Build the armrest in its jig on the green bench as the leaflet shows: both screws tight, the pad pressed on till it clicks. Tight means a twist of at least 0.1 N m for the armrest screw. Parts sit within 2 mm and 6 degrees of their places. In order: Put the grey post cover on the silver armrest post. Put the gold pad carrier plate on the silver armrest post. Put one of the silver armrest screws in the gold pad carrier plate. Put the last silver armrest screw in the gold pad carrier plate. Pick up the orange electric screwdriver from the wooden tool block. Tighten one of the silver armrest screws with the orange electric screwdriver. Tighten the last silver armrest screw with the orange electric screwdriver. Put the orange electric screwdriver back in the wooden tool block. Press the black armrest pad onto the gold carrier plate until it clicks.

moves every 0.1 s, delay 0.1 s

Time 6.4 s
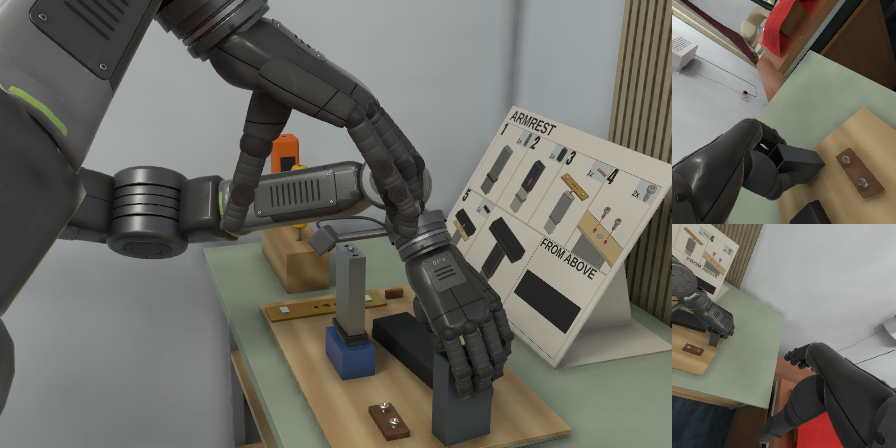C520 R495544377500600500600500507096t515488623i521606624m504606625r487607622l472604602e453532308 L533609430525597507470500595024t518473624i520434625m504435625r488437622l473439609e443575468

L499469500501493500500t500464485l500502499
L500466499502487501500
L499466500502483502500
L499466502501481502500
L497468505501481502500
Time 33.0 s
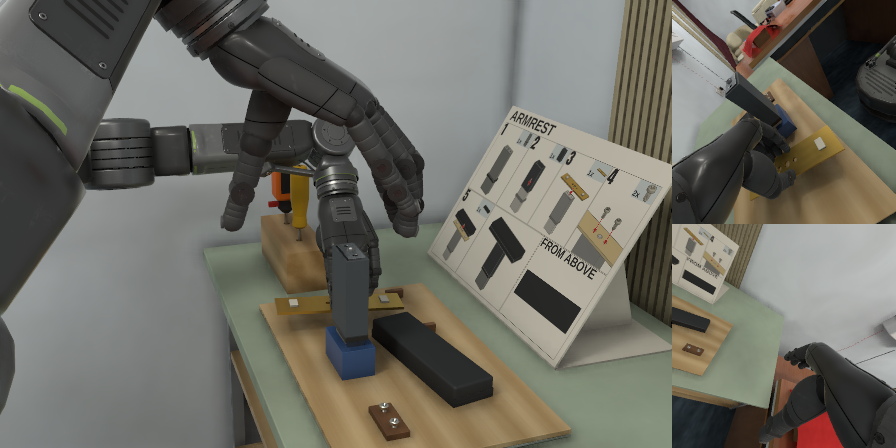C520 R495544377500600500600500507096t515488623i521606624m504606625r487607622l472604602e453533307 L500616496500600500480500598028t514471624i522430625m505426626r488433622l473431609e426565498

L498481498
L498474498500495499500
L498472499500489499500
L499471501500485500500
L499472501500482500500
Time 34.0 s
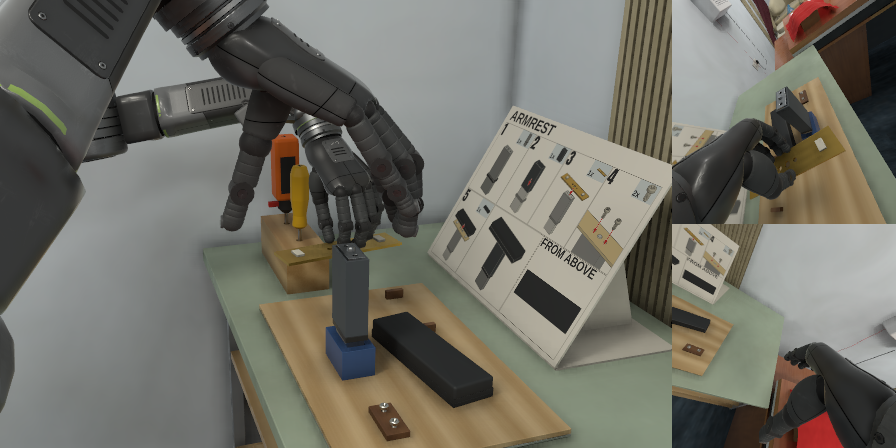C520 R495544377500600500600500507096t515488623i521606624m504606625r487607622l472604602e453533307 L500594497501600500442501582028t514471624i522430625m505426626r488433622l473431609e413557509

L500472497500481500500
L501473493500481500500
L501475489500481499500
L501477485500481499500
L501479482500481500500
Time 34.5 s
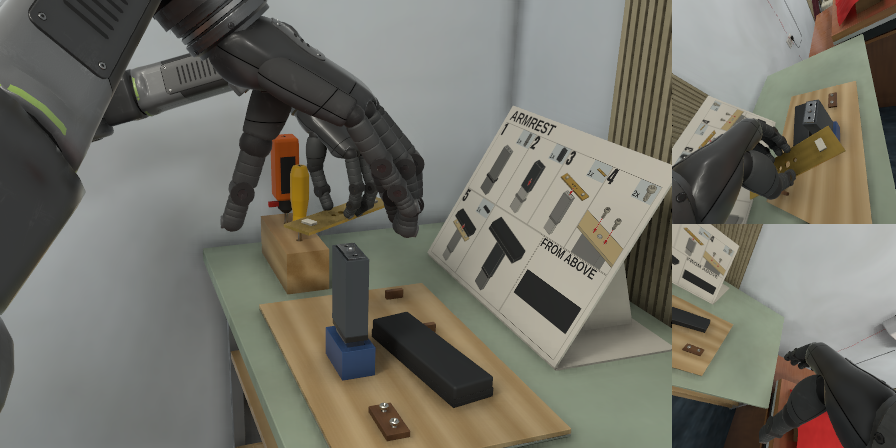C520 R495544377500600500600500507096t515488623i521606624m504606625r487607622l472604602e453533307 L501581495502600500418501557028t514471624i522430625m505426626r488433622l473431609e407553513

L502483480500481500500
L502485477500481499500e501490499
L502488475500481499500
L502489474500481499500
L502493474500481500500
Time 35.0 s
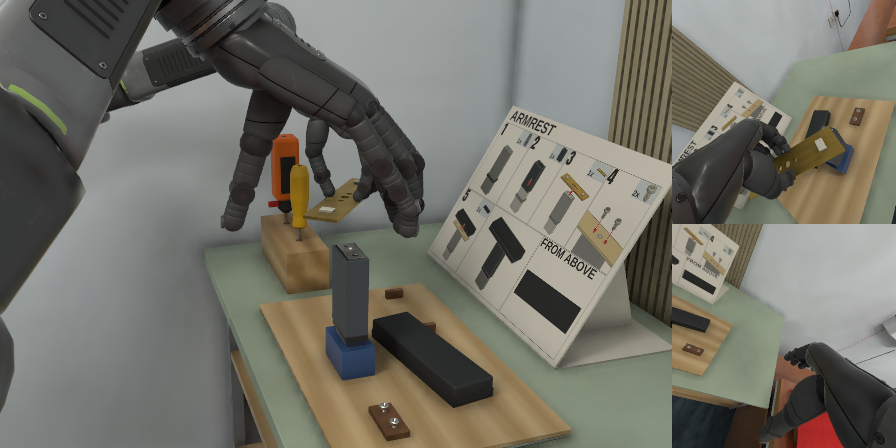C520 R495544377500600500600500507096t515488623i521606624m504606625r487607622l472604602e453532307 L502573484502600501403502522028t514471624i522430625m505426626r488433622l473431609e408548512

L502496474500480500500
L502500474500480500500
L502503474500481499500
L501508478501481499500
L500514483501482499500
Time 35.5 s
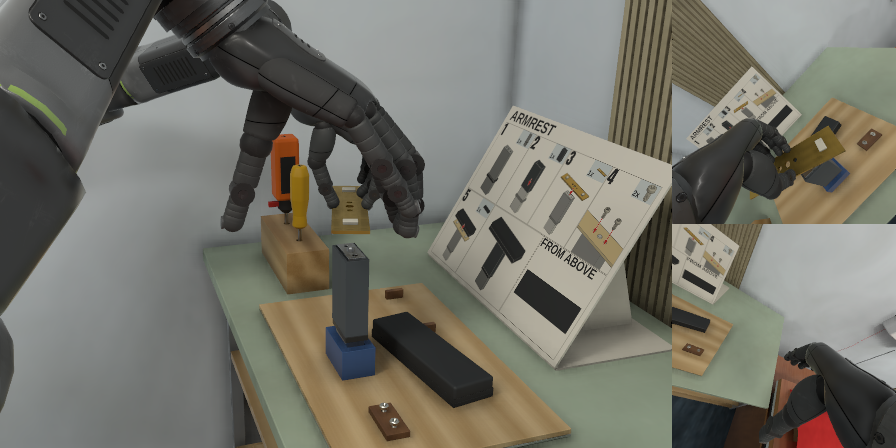C520 R495544377500600500600500507096t515488623i521606624m504606625r487607622l472604602e453533307 L504573471503600502401503487028t514471624i522430625m505426626r488433622l473431609e415547508

L500516489500486500500
L500515495500491500500e506502496
L499509499
L498502499500499500500
hold
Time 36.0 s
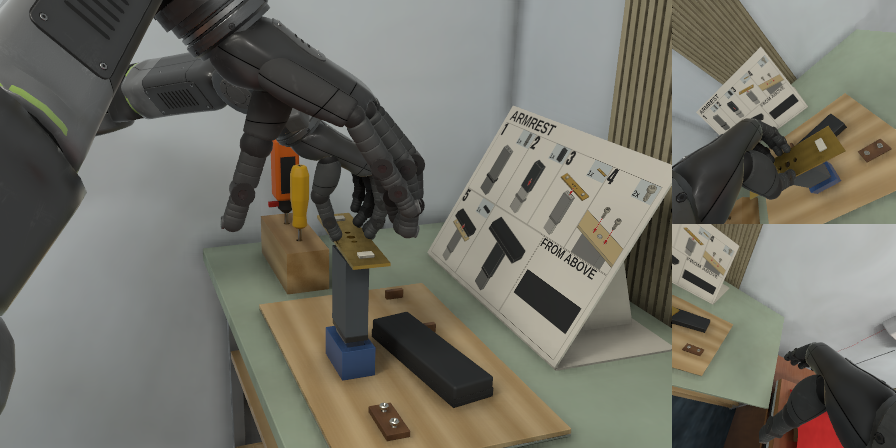C520 R495544377500600500600500507096t515488623i521606624m504606625r487607622l472604602e453532308 L504581467502600503405503470028t514471624i522430625m505426626r488433622l473431609e417548506

hold
hold
L500499499500499500500
L500501499501497500500
L500503499501496500500
L499504499
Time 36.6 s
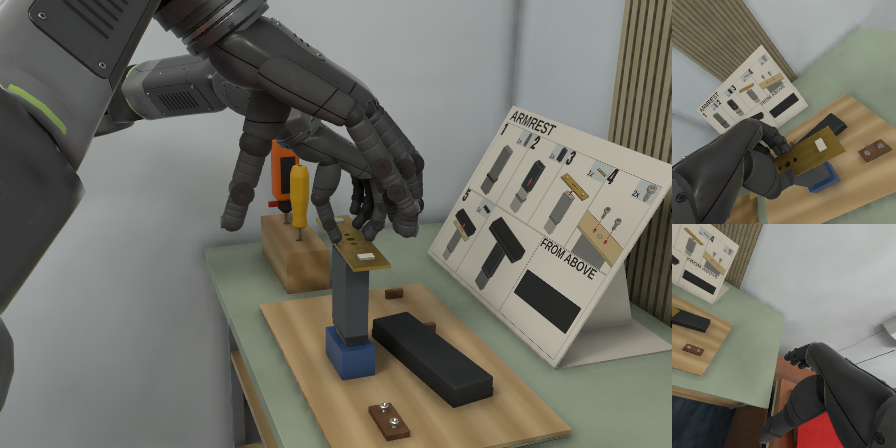C520 R495544377500600500600500507096t515488623i521606624m504606625r487607622l472604602e453532308 L504581467502600503405503468028t514471624i522430625m505426626r488433622l473431609e418548506

L499504499
L499503499
L499503498
hold
L499498499
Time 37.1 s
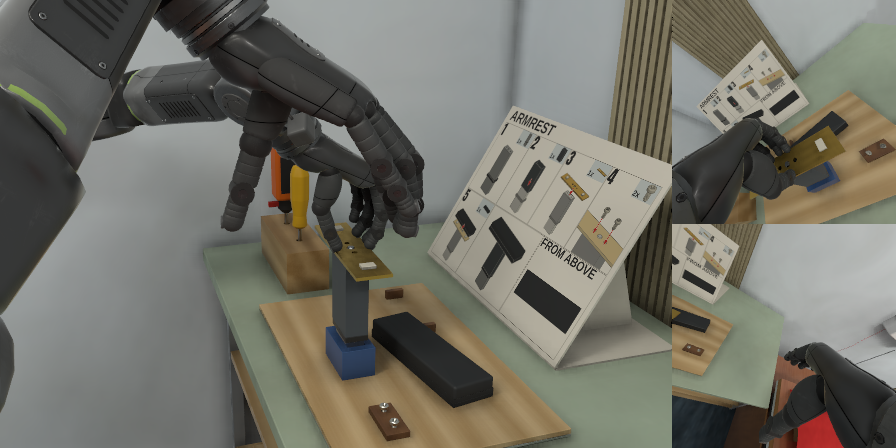C520 R495544377500600500600500507096t515488623i521606624m504606625r487607622l472604602e453532308 L504584467502600504406503466028t514471624i522430625m505426626r488433622l473431609e418549506

hold
hold
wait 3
Lt505469487i498518495
Lt504477491i499512496m499508497r500497500l500497501
Lt502498499i499499500m499499499r500489500l500489501
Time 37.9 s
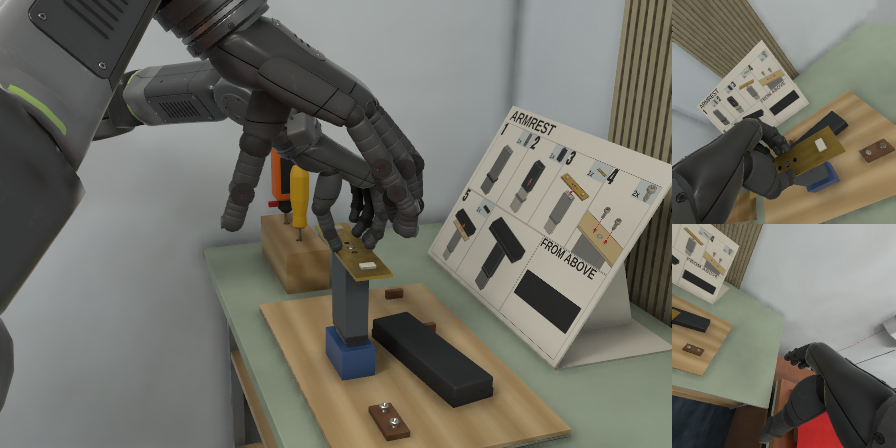C520 R495544377500600500600500507096t515488623i521606624m504606625r487607622l472604602e453533308 L504584467502600504406503466028t514470624i522430625m505426626r488433622l473431609e418549506

Lt501517501i499487500m499490499r500488500l500486500
Lt501522501i500485500m500489500r500487500l500486499
L499499499t500523500i500487500r500490500
Lt500510500i500495500r500494500
Lt500502500i500499500
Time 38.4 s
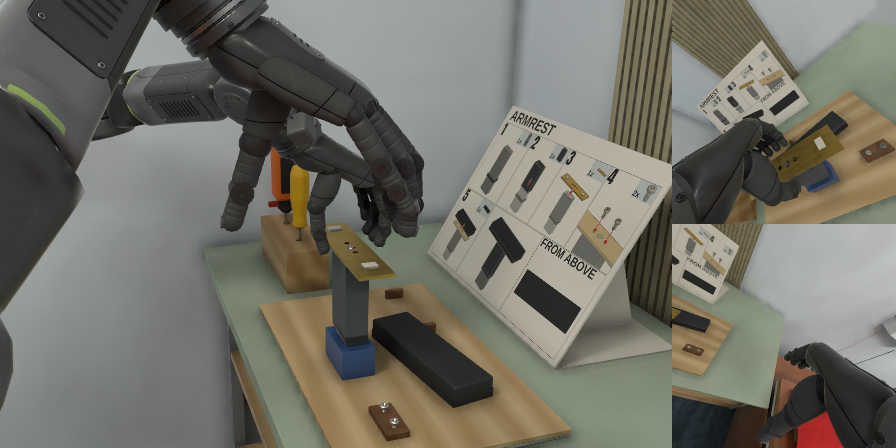C520 R495544377500600500600500507096t515488623i521606624m504606625r487607622l472604602e453532308 L504584467502600504406503466063t515492624i521414625m504415625r488415622l472413609e418549506

L499498499
L499491499
L499481499
L501474496500497500500
L504473493500494501500
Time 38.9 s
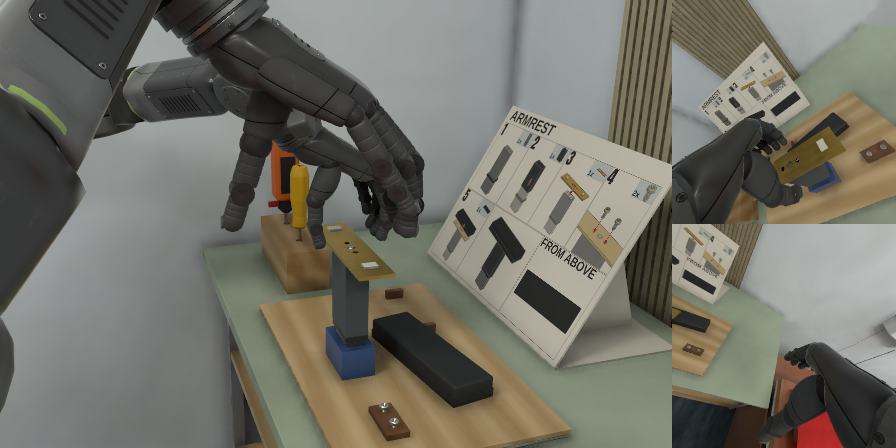C520 R495544377500600500600500507096t515488623i521606624m504606625r487607622l472604602e453533308 L504581467502600504406503466063t515492624i521414625m504415625r488414622l472413609e418548505

L511479485500490501500
L518488477500488500500
L524498469500486500500
L526507465500484500500e535494458
L526515462500482500500
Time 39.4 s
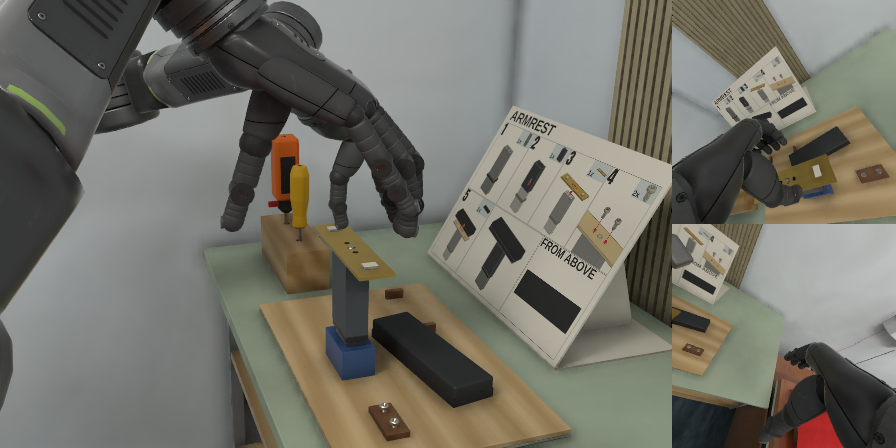C520 R495544377500600500600500507096t515488623i521606624m504606625r487607622l472604602e453532308 L513573457500600503415501447063t515492624i521414625m504415625r488414622l472413609e434543489

L525519463500482499500
L523525464499482500500
L520528466499482500500
L516533468500482499500
L510536471500483499500
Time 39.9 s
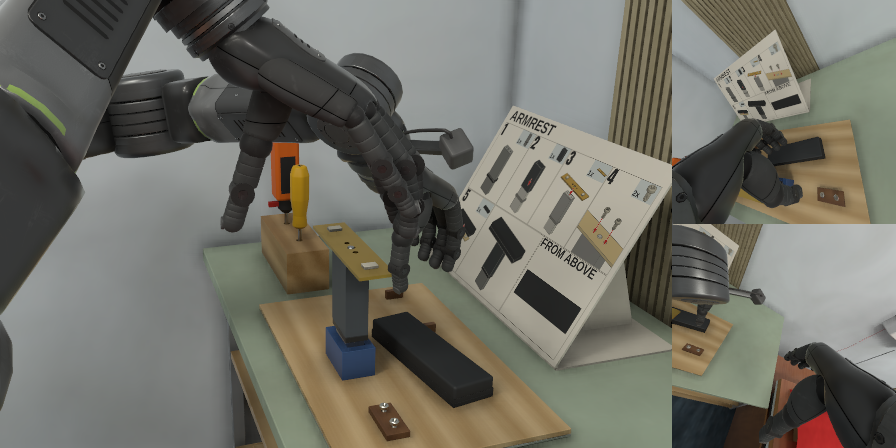C520 R495544377500600500600500507096t515488623i521606624m504606625r487607622l472604602e453532307 L524584440498600501435500424063t515492624i521414625m504415625r488414622l472413609e446546468

L502540476499483499500
L495542482499483499500e506521471
L486540491500483499500e502520486
L479534499500485500500
L475527506499486500500
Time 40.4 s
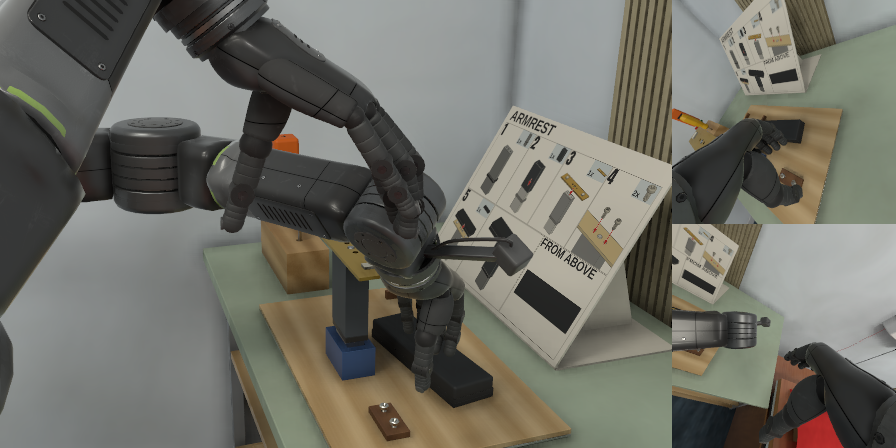C520 R495544377500600500600500507096t515488623i521606624m504606625r487607622l472604602e453533308 L524607428499600501464500407063t515492624i521414625m504415625r488414622l472413609e450558452

L475520510499488500500
L483511508500493500500
L492503503500497500500
L498499500
hold
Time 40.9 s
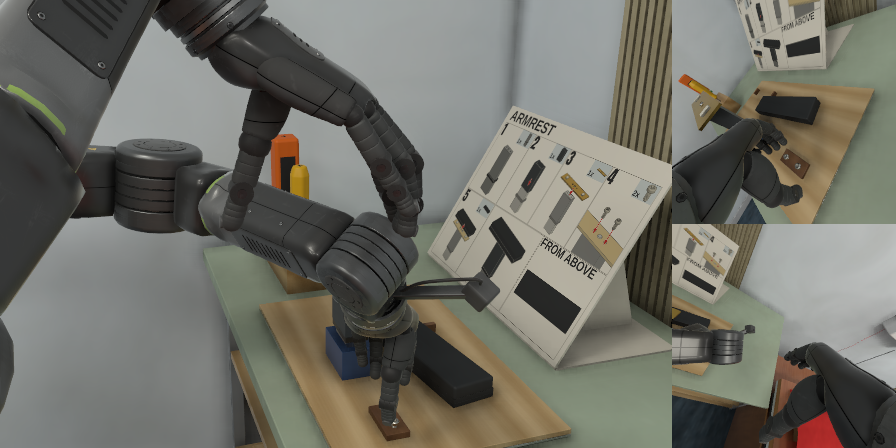C520 R495544377500600500600500507096t515488623i521606624m504606625r487607622l472604602e453532308 L515615431500600500478500402063t515492624i521414625m504415625r488414622l472413609e449563457

hold
hold
hold
L499499501
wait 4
Lt500503501i499496501m500510497r500504499
Lt500510501i497488501m500527485r500520492l502513501
Lt500516500i495486500m501535467r501540473l505537491
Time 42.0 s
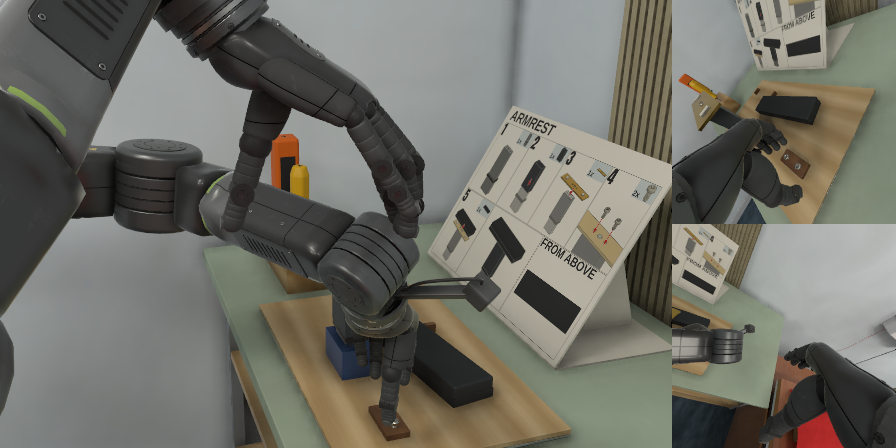C520 R495544377500600500600500507096t515488623i521606624m504606625r487607622l472604602e453532308 L516615432499600500478500402063t515494625i520411626m504421623r488417621l472413609e449563457

Lt500516498i495486498m502529457r502537455l506546469
Lm502514467r502521456l504531453
Lm501504484l501510464
Lm500501494l500500485
hold
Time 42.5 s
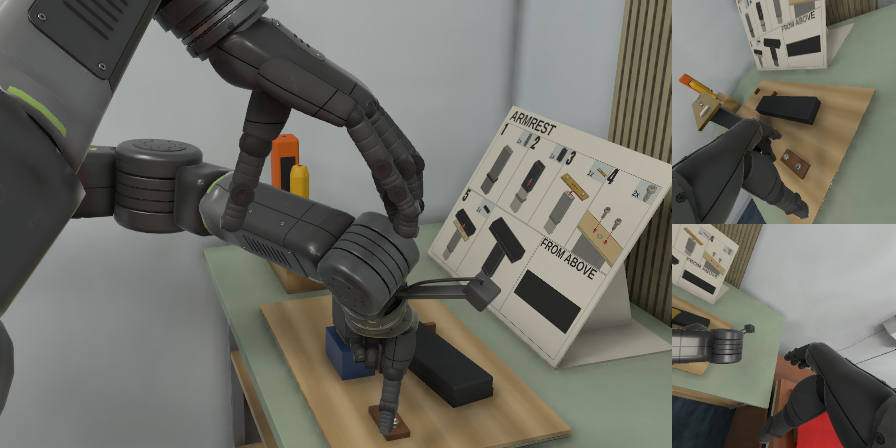C520 R495544377500600500600500507096t515488623i521606624m504606625r487607622l472604602e453532308 L516615432499600500478500402071t515512623i515396624m506456576r490459568l478462564e449563457

Lm500500499r500500499l501500498
hold
hold
Ll500500498
hold
hold
hold
hold
Ll500499500
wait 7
L498500504t500493502i500502501
L496501507t500488501i500508501
L495504511t500485500i500512501
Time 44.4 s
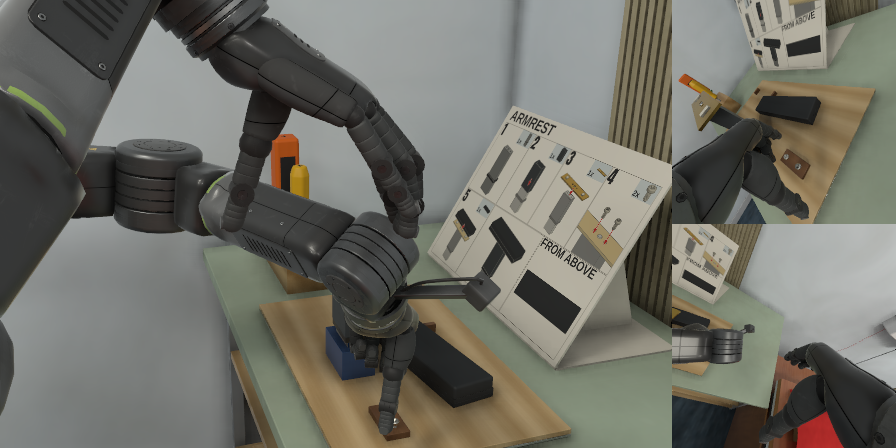C520 R495544377500600500600500507096t515488623i521606624m504606625r487607622l472604602e453532308 L515615432499600500478500402070t515511623i515397624m506456574r490460567l479461560e449563458

L495505513t500489497i500512496
L495507514t500491493i500511491
L495508512t501489485i501512484
L496510509t501490485i501511486
L497510506t501490490i501510492
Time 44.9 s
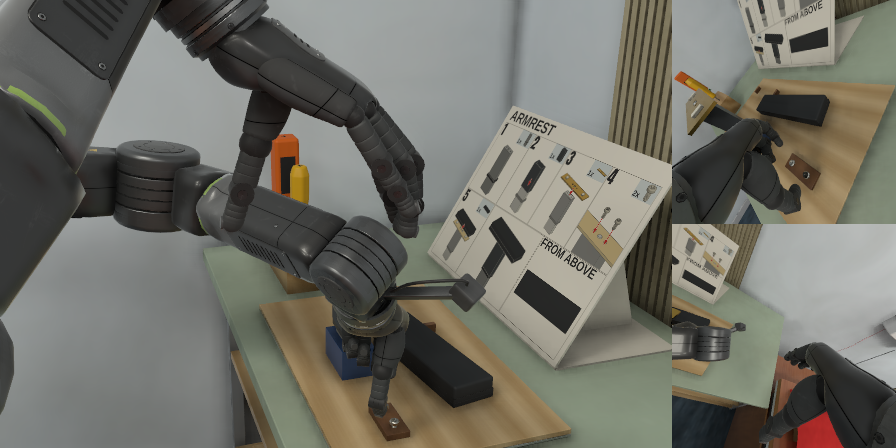C520 R495544377500600500600500507096t515488623i521606624m504606625r487607622l472604602e453532308 L513619439499600500478500402034t516487613i516421612m506456574r490460567l479461560e446566465

L498510503t501489496i501510498
L498510501t501489499i501511500
L499510500t501491500i501505500
L499508500t501494500i501505500e500501498
L499505500
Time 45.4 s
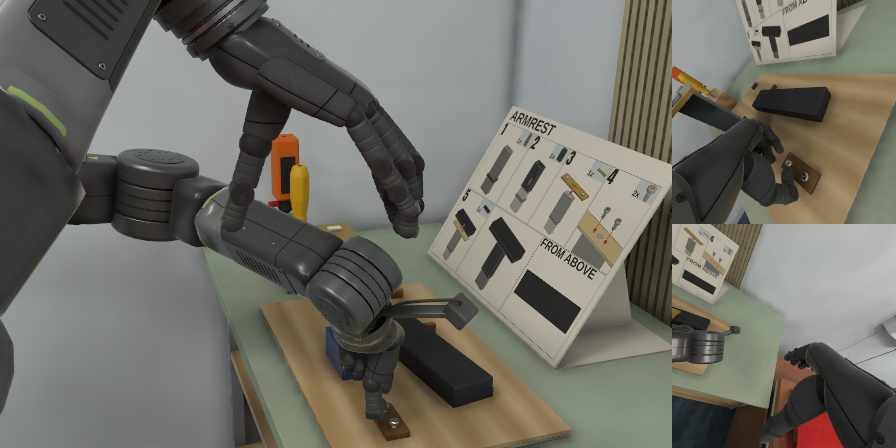C520 R495544377500600500600500507096t515488623i521606624m504606625r487607622l472604602e453532308 L513625440499600500478500402012t517472607i517434608m506456574r490460567l479461560e446568465

Lt499504499i500503499r500500499
Lt500497497i501509496m500500497r500500497l500500498
Lt500498500i500501500m499500500r500501500l500501500
Lt500496499i500503499m500500499r499500500l500500499
Lt500501501i500500502m500500502r500500501l500500501
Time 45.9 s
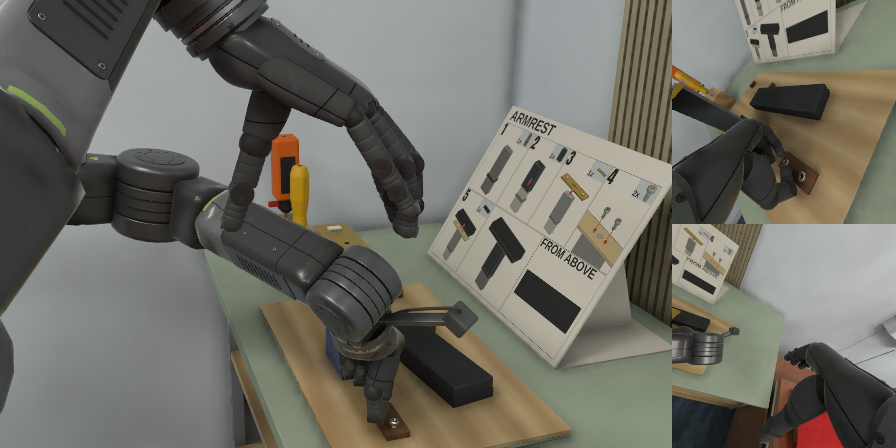C520 R495544377500600500600500507096t515488623i521606624m504606625r487607622l472604602e453532308 L513626440499600500478500402006t517469606i518440607m506457573r490460565l478461559e446568465

Lt500497501i500504501
Li500504501
Lt500496500i500505500
Lt500496500i501505500
Lt500500499i500501499
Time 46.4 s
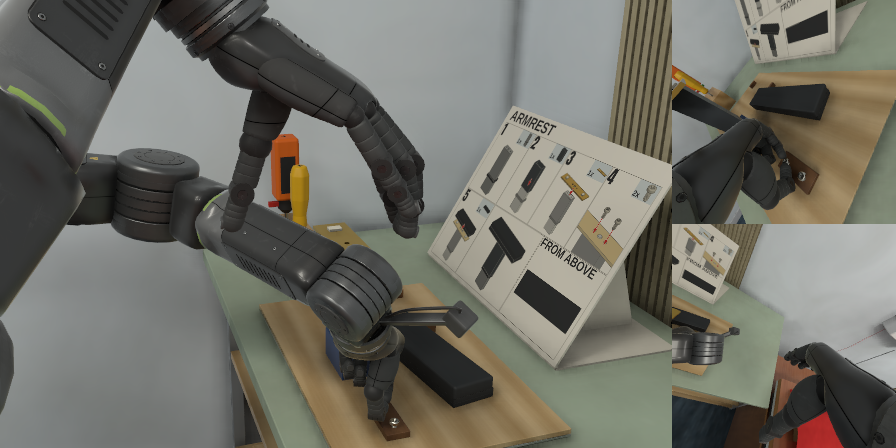C520 R495544377500600500600500507096t515488623i521606624m504606625r487607622l472604602e453532308 L513626440499600500478500402001t517466607i518444608m506457574r490460566l478461560e446568465

Lt501498498i501502498m500500499r500500499l501500499
Lt501497497i501503497m500500497r500500497l501500497
hold
Lt500496499i500504499m500500497r500500497l501500497
Li500505498m500500497r500500497l500500498
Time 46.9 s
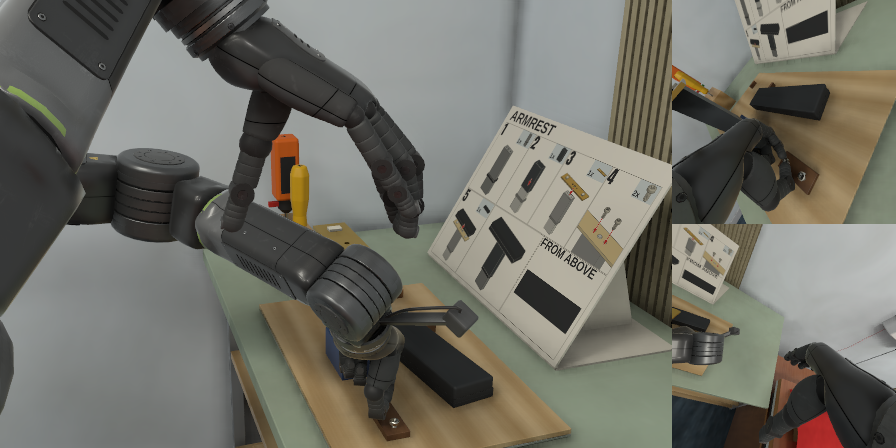C520 R495544377500600500600500507096t515488623i521606624m504606625r487607622l472604602e453532308 L513626440500600500478500402000t518465606i519445608m506457571r490460563l479461557e446568465

Lm500500497l500500498
Lt501496498m500500497r500500497l500500498
L499499500
L499496500m500500497r500499497l501499498
L499492500
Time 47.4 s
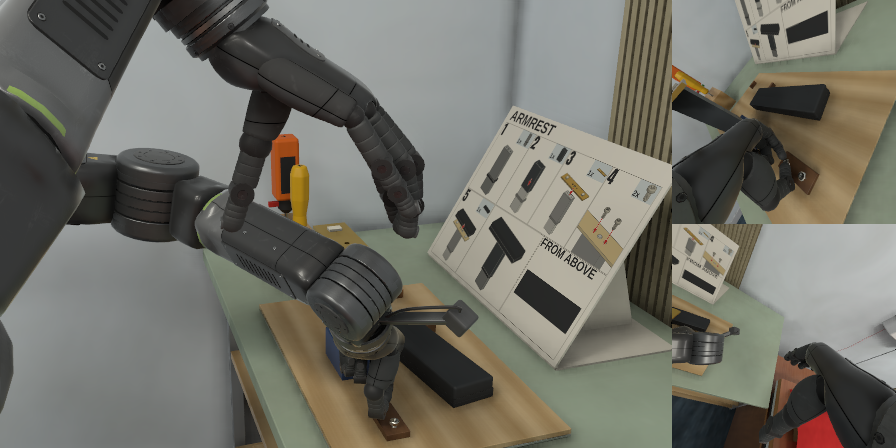C520 R495544377500600500600500507096t515488623i521606624m504606625r487607622l472604602e453532308 L513626440499600500478500402000t518465606i519445608m506457567r491460559l479460553e446568465

L499488500m500500497l500499498
L499485499m500499498r499499499
L501483490500501500500
L502479479500502500500
L502472471500503500500m500499499r500499499l500499499
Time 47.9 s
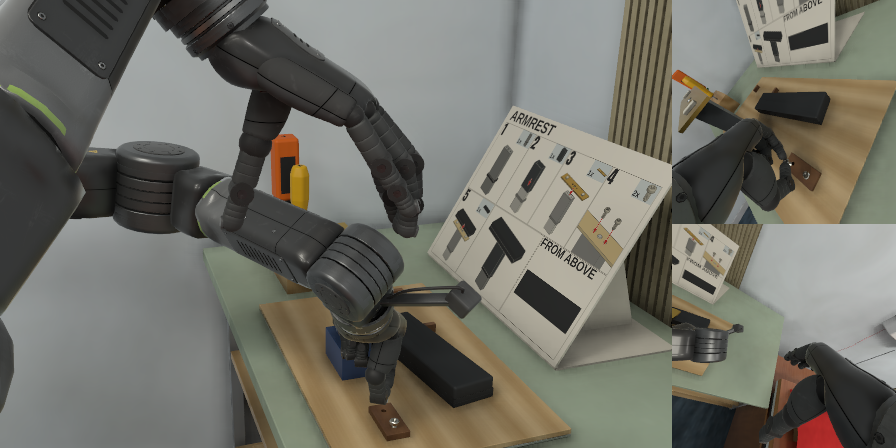C520 R495544377500600500600500507096t515488623i521606624m504606625r487607622l472604602e453532308 L513618436499600500477500403000t518465606i519445608m506456564r490459557l479459552e447565463

L501464470500505499500e507480482
L498458477500508499500e505470491
L495453487500510500500e501462501
L493449500500513500500e495454514
L492449511500515500500e490455523
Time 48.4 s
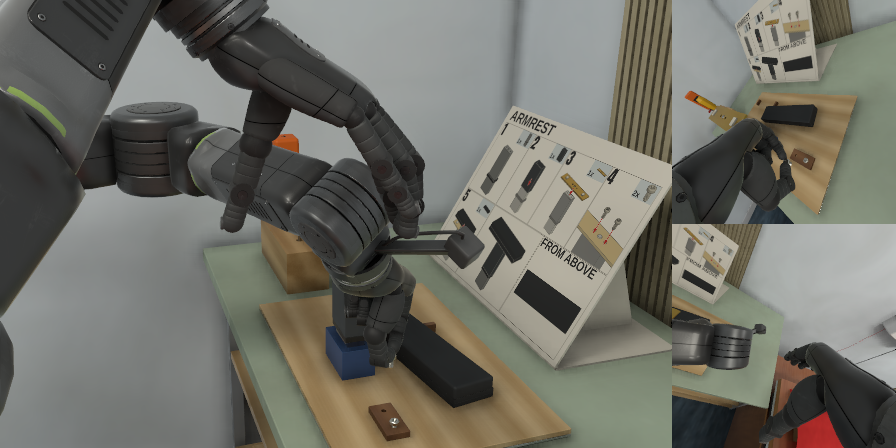C520 R495544377500600500600500507096t515488623i521606624m504606625r487607622l472604602e453532308 L513599426500600500464500407001t518466606i519445608m506455563r490458556l478458551e449553459

L490454525500516501500e484466534
L488460536500517501500e478479544
L488469546499517500500e473487550
L488478551499517500500e469493551
L489488554500517500500e466499549
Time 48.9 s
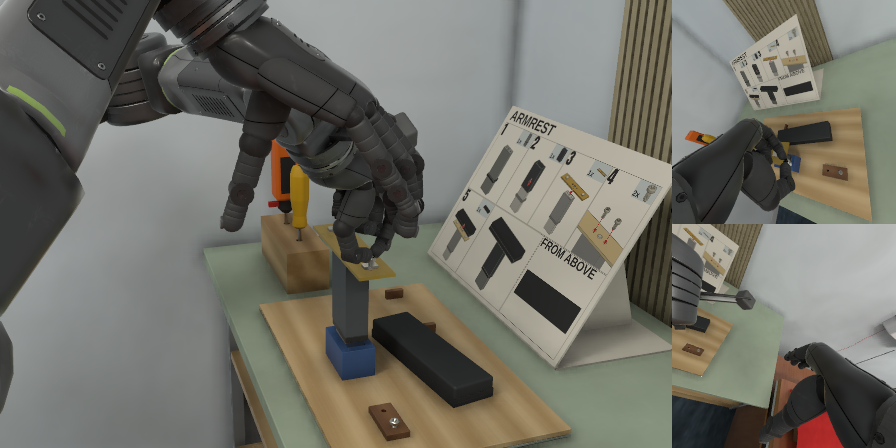C520 R495544377500600500600500507096t515488623i521606624m504606625r487607622l472604602e453532308 L508579443500600500438500421001t518466606i519445608m506455563r490458556l478458551e439537479

L491494554500517500500
L492499551500516500500
L492504545500514500500
L494507535500511500500
L496510523500509500500
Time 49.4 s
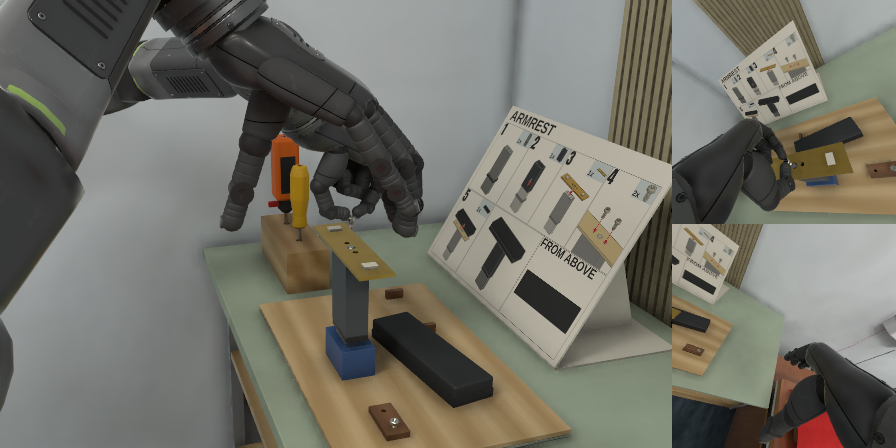C520 R495544377500600500600500507096t515488623i521606624m504606625r487607622l472604602e453533308 L504579471500600499418499443000t518465606i519445608m506455563r490458556l478458551e419540504

L497512510
L498511503
L499506499
hold
hold
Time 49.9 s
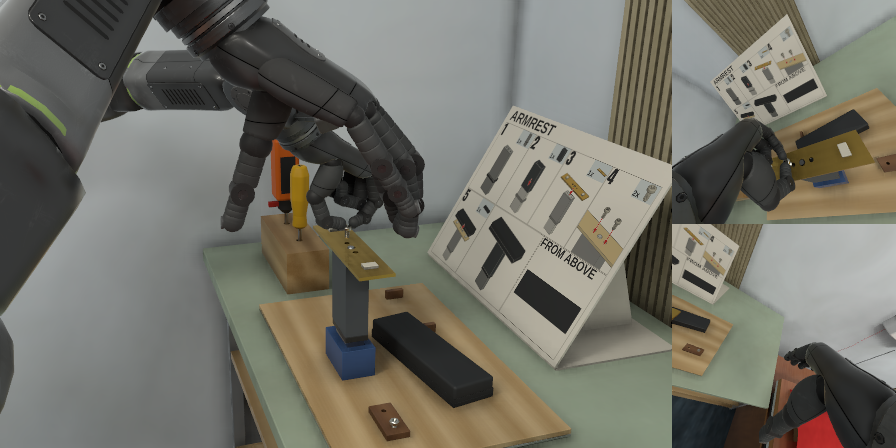C520 R495544377500600500600500507096t515488623i521606624m504606625r487607622l472604602e453533307 L503583474500600499415499447000t518465606i519445608m506455563r490458556l478458551e417543506

hold
hold
hold
L500498498
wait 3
L499500499
L499501499
L499503499
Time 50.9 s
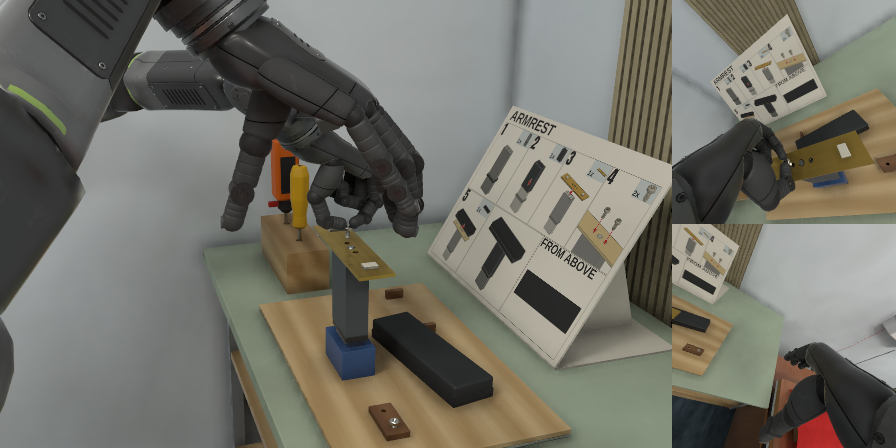C520 R495544377500600500600500507096t515488623i521606624m504606625r487607622l472604602e453533308 L504583474500600499415499447000t518465606i519445608m506455563r490458556l478458551e417543506

L499503499
L499504499
L499504499
L499504499
hold
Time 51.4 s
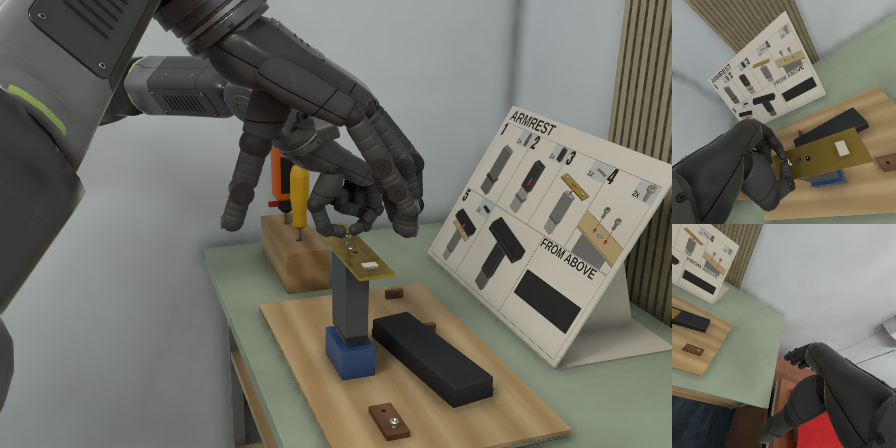C520 R495544377500600500600500507096t515488623i521606624m504606625r487607622l472604602e453533308 L503586474500600500415499447001t518466606i519445608m506455563r490458556l478458551e417544506

hold
L499498499
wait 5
Lt500498499i500502498
Lt500500499i500501500
Lt500501500i500499500
Lt500502500i500498500
Lt500503500i500497500
L500499499t500505501i499493500m500501505r500502503l500501501
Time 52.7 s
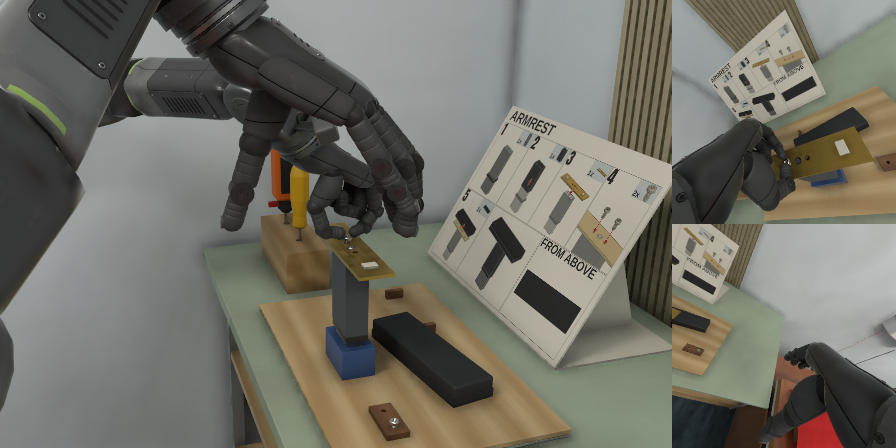C520 R495544377500600500600500507096t515488623i521606624m504606625r487607622l472604602e453533308 L503586474500600499415499447003t518467606i519444608m506455563r490458556l478458551e417544506

Lt500502500m500501506r500502506l500502505
Lm500500506r500500505l500501504
L499493498t500499500m500500506r500500503l500500504
L499484498500501500500m500500502r500500502l501501504
L501477494m500500502r500500502l501501504
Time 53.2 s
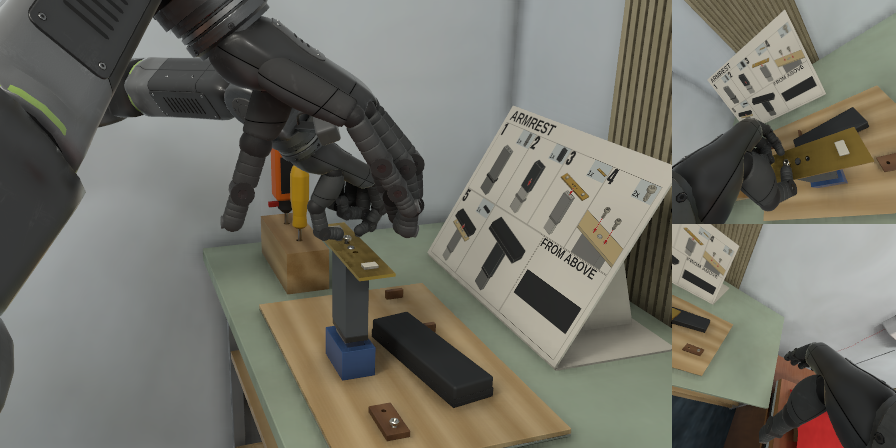C520 R495544377500600500600500507096t515488623i521606624m504606625r487607622l472604602e453533308 L504585474500600499415499447008t518470606i518437608m506456571r490459562l478460556e417544506

L504477487500502500500m500500502r500500502
L510483474500503500500r500500502
L516493463501504500500r500500502
L519503455501505500500m500500501e529497473
L520511452500505500500e529500471
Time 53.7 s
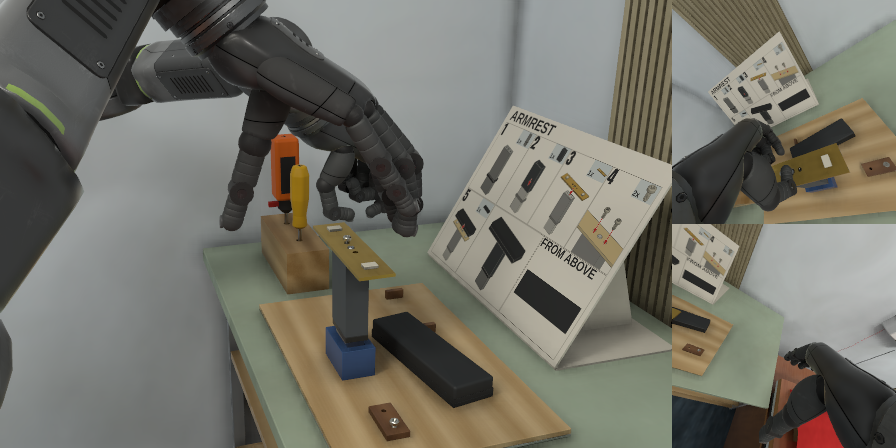C520 R495544377500600500600500507096t515488623i521606624m504606625r487607622l472604602e453533308 L508578464499600500413499451008t518469606i518437608m506456573r490459565l479461559e423541500

L519518452500505500500e527503470
L518523454500505499500
L517526457500505499500
L515532460500505499500
L512536464500505499500
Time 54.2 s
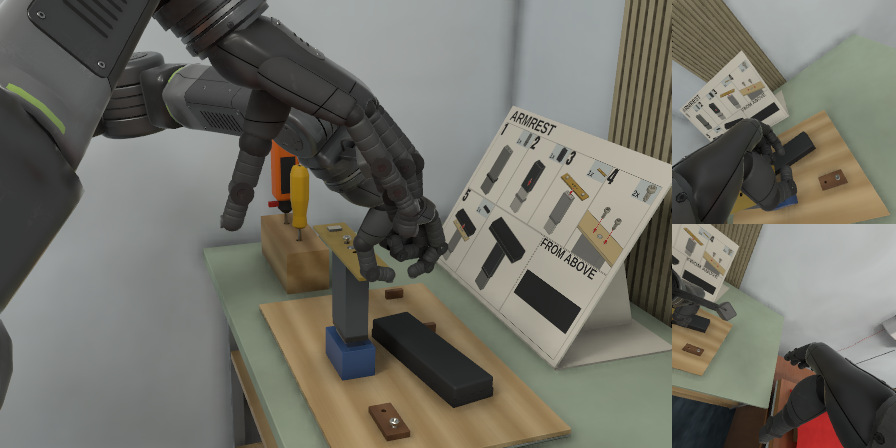C520 R495544377500600500600500507096t515488623i521606624m504606625r487607622l472604602e453532308 L519590438499600500408499460008t518469606i518437608m506456574r490459566l479461559e439545481

L508541469500505499500
L502544478500505499500e509520486
L496543490500504499500
L490536503500504499500
L486530513499504500500
